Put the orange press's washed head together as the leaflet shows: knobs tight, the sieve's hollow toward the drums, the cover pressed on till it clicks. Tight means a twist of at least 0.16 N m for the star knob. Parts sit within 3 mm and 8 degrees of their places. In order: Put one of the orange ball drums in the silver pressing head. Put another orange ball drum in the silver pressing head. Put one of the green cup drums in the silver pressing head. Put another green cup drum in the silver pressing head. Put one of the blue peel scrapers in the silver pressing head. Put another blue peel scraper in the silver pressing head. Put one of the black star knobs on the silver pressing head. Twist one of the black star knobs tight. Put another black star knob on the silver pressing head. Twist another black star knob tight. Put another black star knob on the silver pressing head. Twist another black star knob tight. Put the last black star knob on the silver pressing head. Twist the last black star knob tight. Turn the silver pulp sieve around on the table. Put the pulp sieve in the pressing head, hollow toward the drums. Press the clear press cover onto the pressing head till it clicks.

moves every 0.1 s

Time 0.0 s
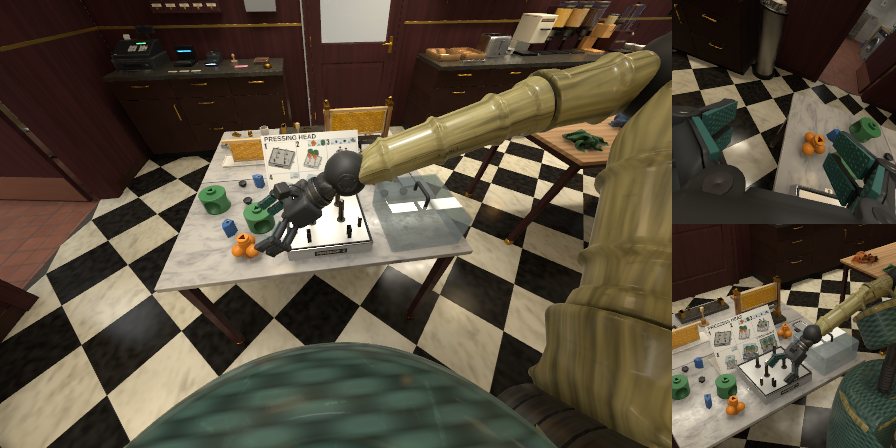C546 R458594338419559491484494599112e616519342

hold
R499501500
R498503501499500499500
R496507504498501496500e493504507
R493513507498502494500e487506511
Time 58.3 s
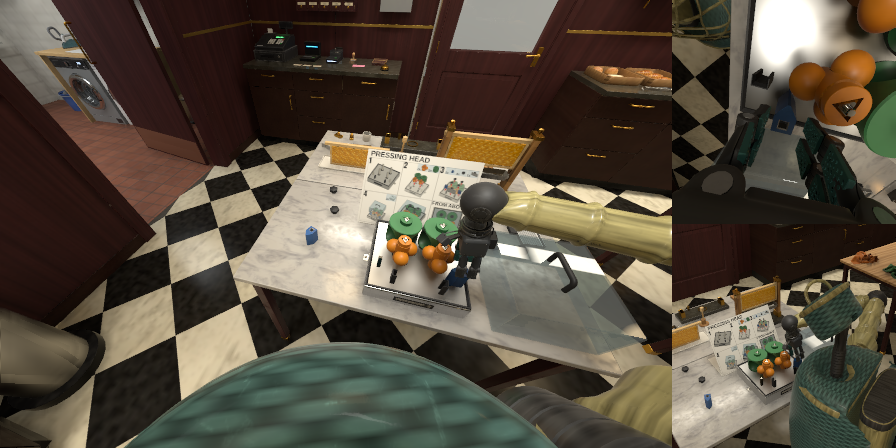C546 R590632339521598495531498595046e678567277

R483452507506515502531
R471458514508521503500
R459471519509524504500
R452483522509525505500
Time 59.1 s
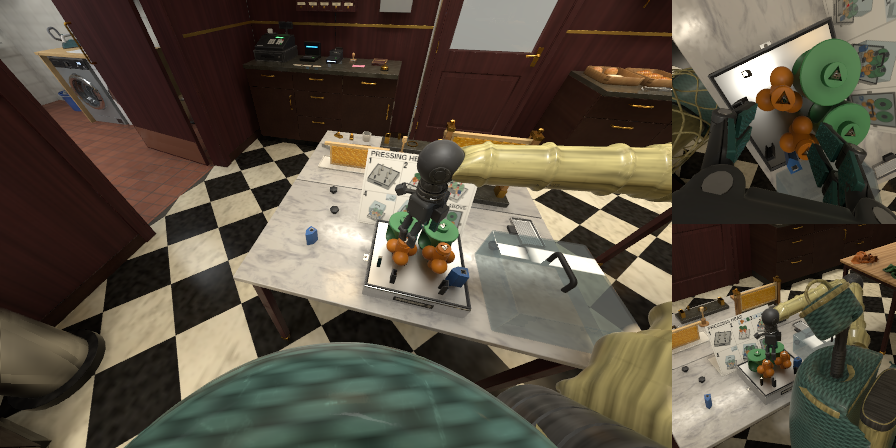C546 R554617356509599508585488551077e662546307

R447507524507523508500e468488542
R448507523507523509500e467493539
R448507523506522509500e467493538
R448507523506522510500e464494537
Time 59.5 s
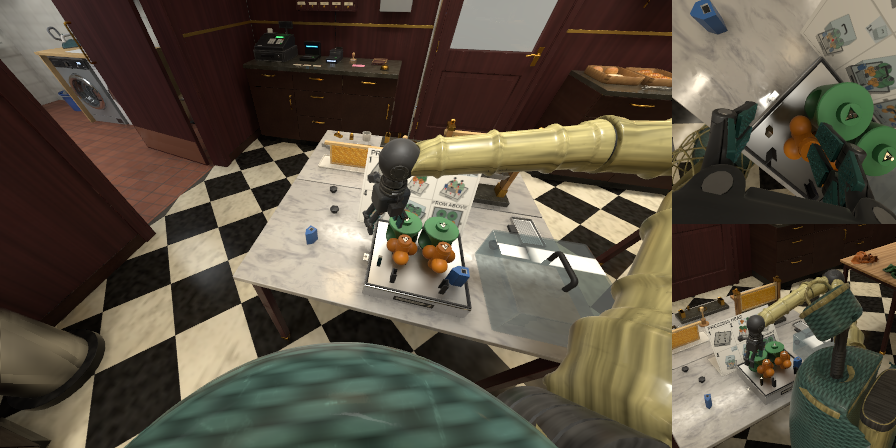C546 R531619367501599515598496518077e646540326

R447508523505523510500e462497536
R447507524505523510500e463499534
R448507524505522511500e462500531
R448507523504522511500e462503530
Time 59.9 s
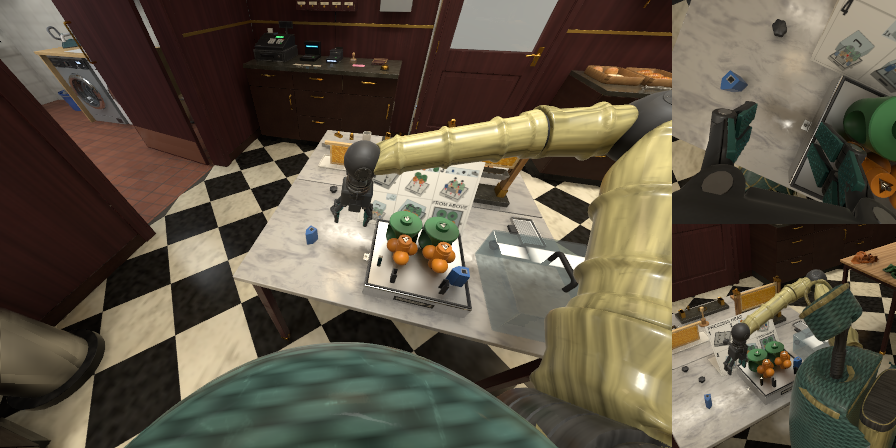C546 R509622377494597523598510484077e629538341

R449509523504522511500e461507529
R449513522503521511500e463510527
R453518521503520511500e463514525
R458524519502518511500e467519522
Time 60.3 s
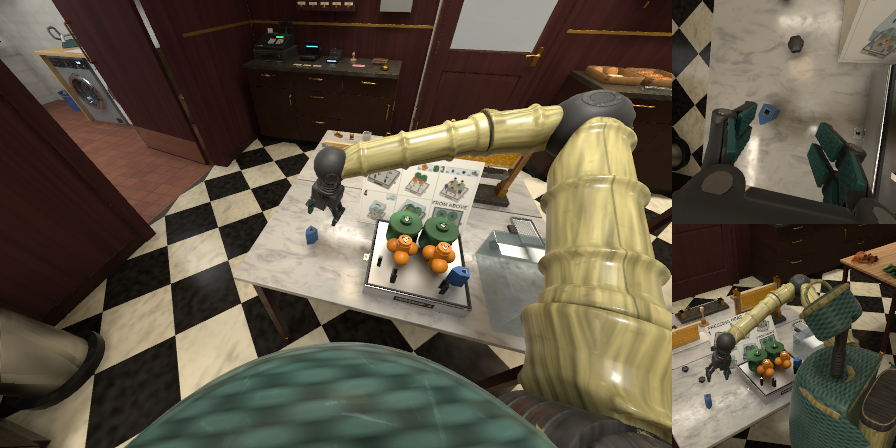C546 R488629387487595529585525455077e611542354

R465530515502514509500e472523519
R474535512502511507500e477527516
R484534508501507505500
R492530503
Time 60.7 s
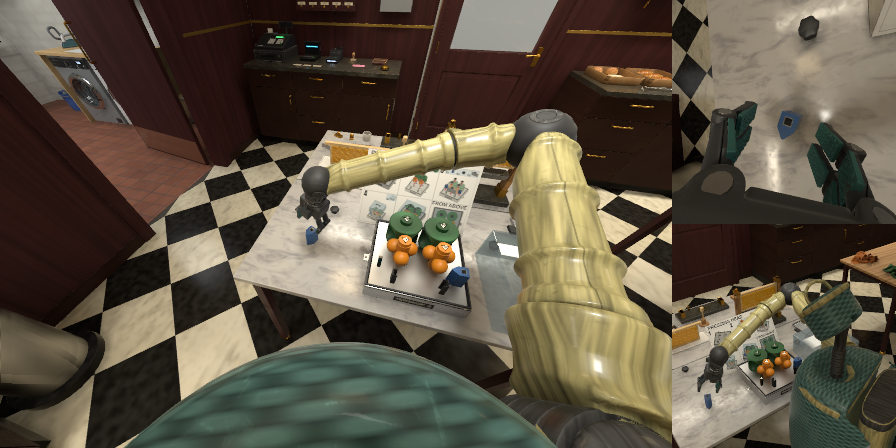C546 R478643392484593532576533443077e601553361

R498520501501501501500
R499508500
hold
hold
hold
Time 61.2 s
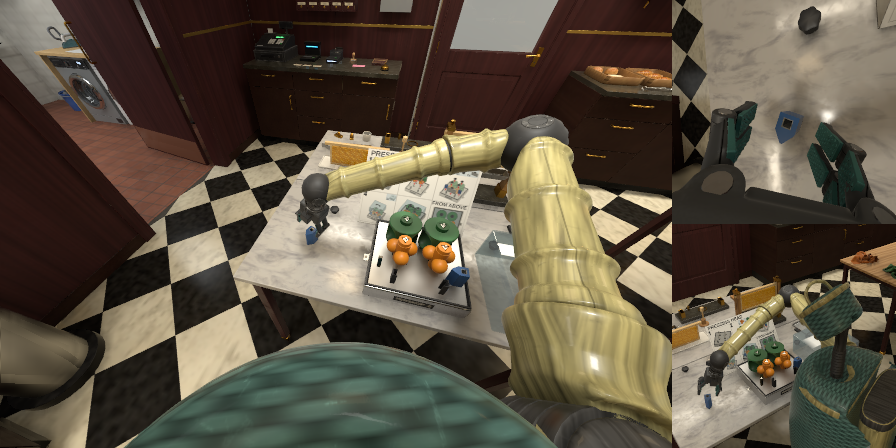C546 R478647392484593533575533443077e600556362

hold
hold
R500501499
hold
R500500500
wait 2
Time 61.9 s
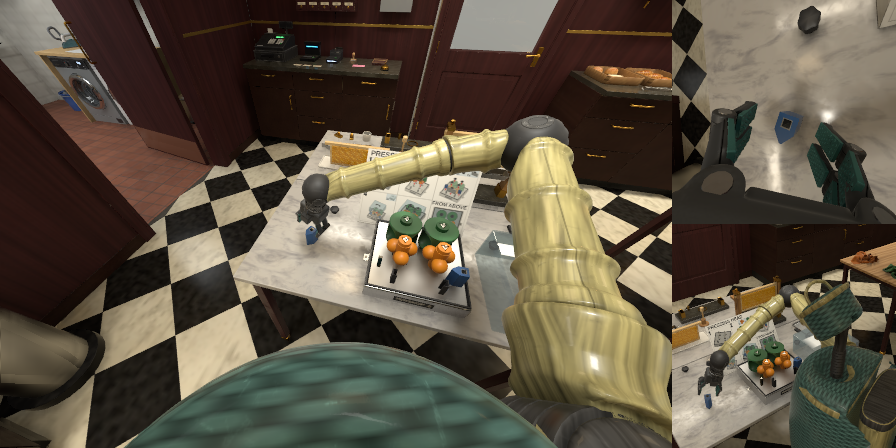C546 R478647392484593533575533443077e600556362

R499503502494500497477
R498507504487500493500
R497510505483500491500
R497512504482500491500
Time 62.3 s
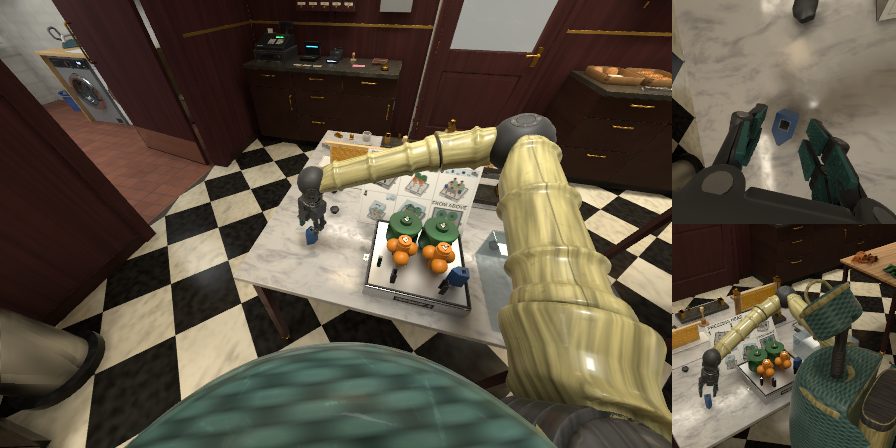C546 R477650393492598517577517439054e594556364

R497515503485500493500
R497518502489500495500
R499517501494500497500
R500512501
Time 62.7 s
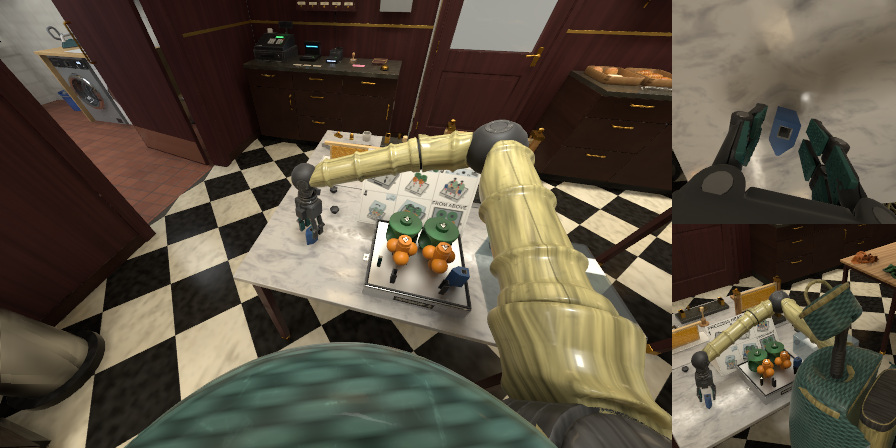C546 R476657394500600500578500438054e586560367

R500507500
hold
hold
hold
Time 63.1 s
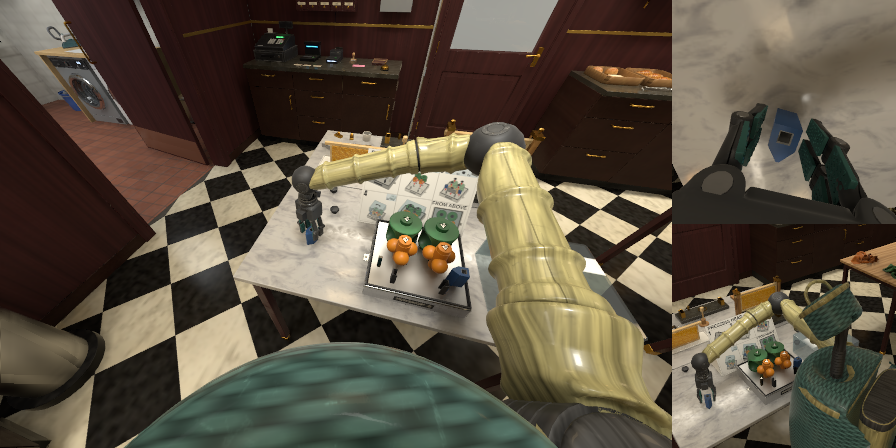C546 R476659394500600500578500438054e586561367

R500500499500500500460
R500500500500500500460
R500500500500500500460
R500499500500500500462
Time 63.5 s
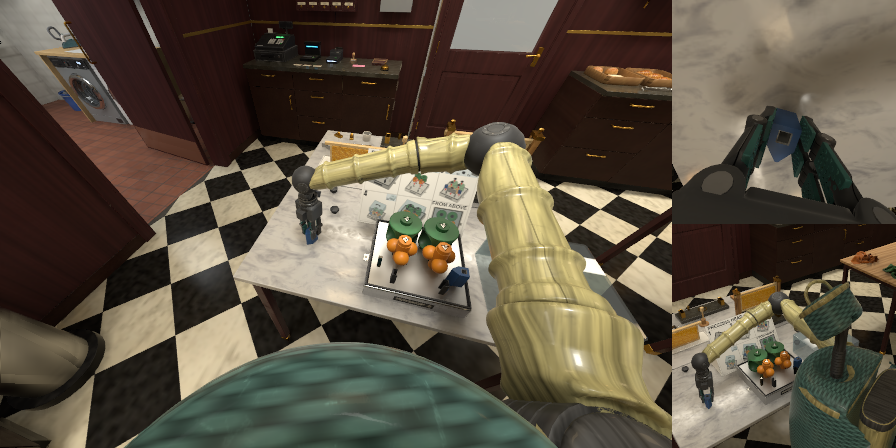C546 R476659394500600500578500438032e586561367

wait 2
R500498499
R503488497500495500500
R509477494500488500500e514491495
R519471487500479500500
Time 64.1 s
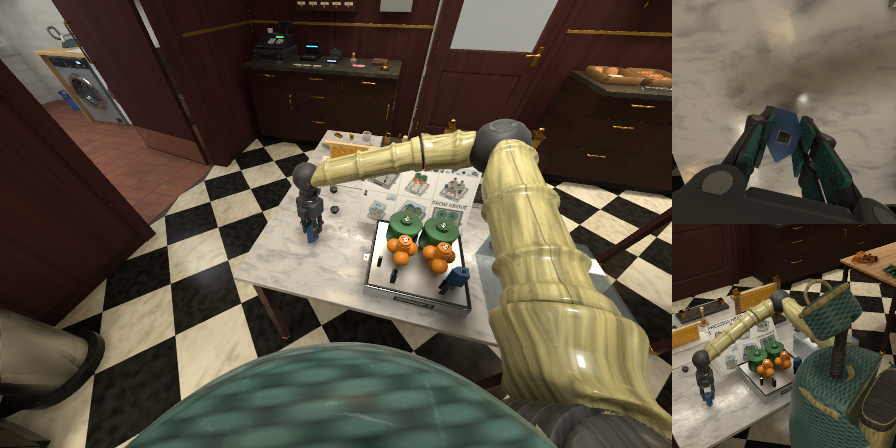C546 R478653393499600500583501445032e589559366

R529472481500471500500
R534474478500466500500
R536477476499465499500
R536479475499465499500e539492481
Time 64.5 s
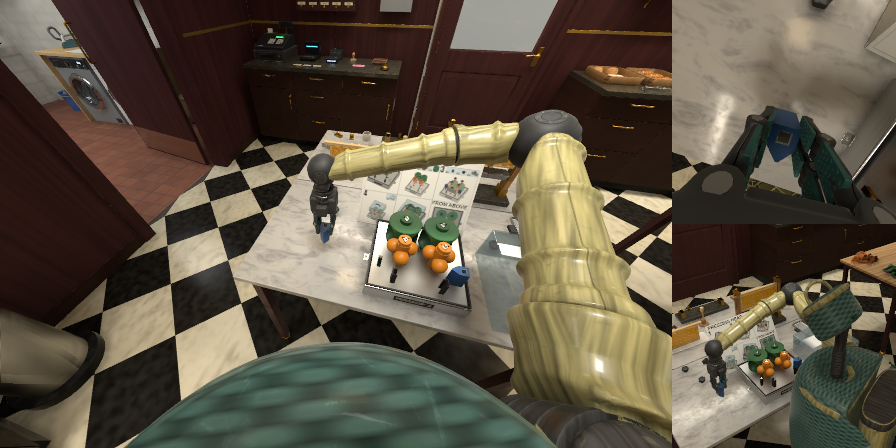C546 R492642384499600501600501490032e605552359

R536480475500466499500e540493479
R537481475500466499500e538494478
R537480475499465499500
R536481476499466499500
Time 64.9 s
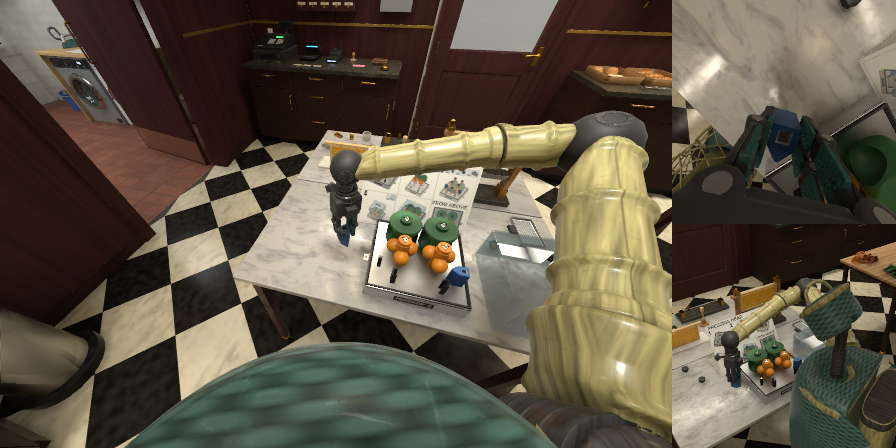C546 R508633373499600501591500542032e622549349

R537482476499466499500
R537482475499466499500e539500470
R536484475499466500500
R534488477499468499500
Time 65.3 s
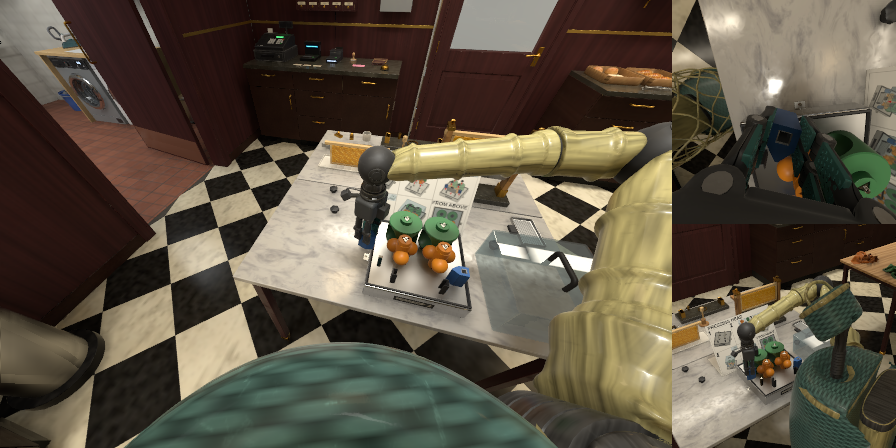C546 R524625362499600501558500581032e640549335

R531493480499471499500
R522500485500479499500
R513505491500487500500
R505505496
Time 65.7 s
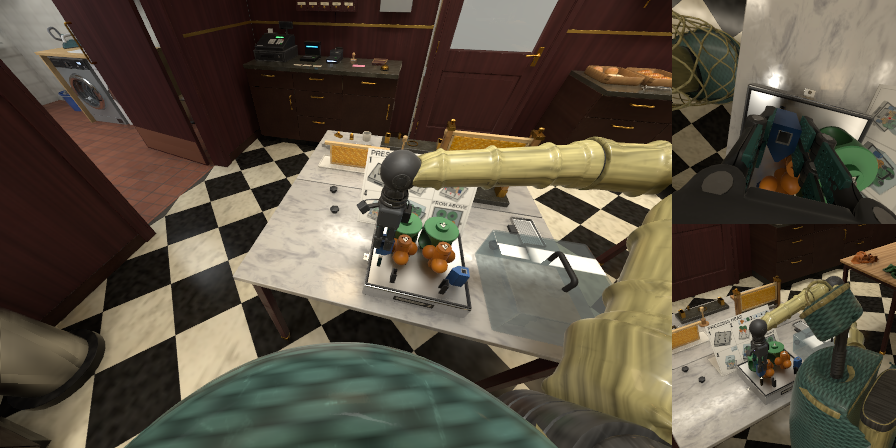C546 R534625355499600501528500596032e649550326

hold
R499500500500500499500
hold
R500501500
